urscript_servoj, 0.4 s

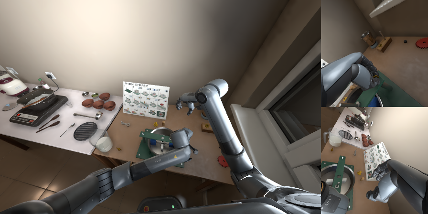R joints 16 23 -8 124 40 -94 -7, 531 -169 349, 1 0 -100, 76 65 1, 44, tips 17 16 124, 26 77 125, 6 77 125, -13 40 67. L joints 27 4 -68 89 0 -63 43, 438 -190 156, 3 -2 -100, -78 62 -3, 6, tips 17 -34 123, 24 -53 123, 6 -60 125, -13 -42 59. Torso joints 803. Base. Head -4 46. Camera 131 -6 799, 69 -5 -72, -7 -100 0
servoj([0.2854, 0.4036, -0.1441, 2.1588, 0.6938, -1.6485, -0.1157]) # right
rq_move(139) # right
set_thumb([0.017, 0.016, 0.124]) # right
set_index([0.026, 0.077, 0.125]) # right
set_middle([0.006, 0.077, 0.125]) # right
set_ring([-0.013, 0.040, 0.067]) # right
servoj([0.4644, 0.0680, -1.1940, 1.5457, 0.0023, -1.0972, 0.7497]) # left
rq_move(240) # left
set_thumb([0.017, -0.034, 0.123]) # left
set_index([0.024, -0.053, 0.123]) # left
set_middle([0.006, -0.060, 0.125]) # left
set_ring([-0.013, -0.042, 0.059]) # left
set_torso([0.803])
set_base([0.000, 0.000, 0.0000])
set_head([-0.0722, 0.8022])

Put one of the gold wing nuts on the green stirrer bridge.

rq_move(138) # right
servoj([0.4620, 0.0671, -1.1961, 1.5376, -0.0014, -1.0886, 0.7518]) # left
rq_move(255) # left
set_thumb([0.016, -0.038, 0.122]) # left
set_index([0.024, -0.052, 0.123]) # left
set_middle([0.006, -0.055, 0.124]) # left
set_ring([-0.013, -0.043, 0.057]) # left
set_base([0.000, 0.000, 0.0001])
